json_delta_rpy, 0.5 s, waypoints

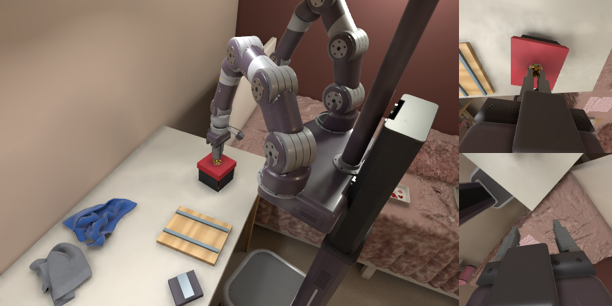R 340 -248 1035, -1 0 -100, 92 -38 -1, 70. L 412 5 902, 0 0 -100, 0 -100 0, 12. Base. Camera -128 751 1676, 42 -65 -63, -80 -60 9

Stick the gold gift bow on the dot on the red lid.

{"right": {"position": {"x": -0.3, "y": 0.1, "z": 0.2}}, "left": {"position": {"x": -0.7, "y": 0.1, "z": -10.1}, "rotation": {"roll": 0.0, "pitch": 0.1, "yaw": 0.0}}, "base": {"forward": -0.2, "left": 0.0, "turn_left": 0.0}}
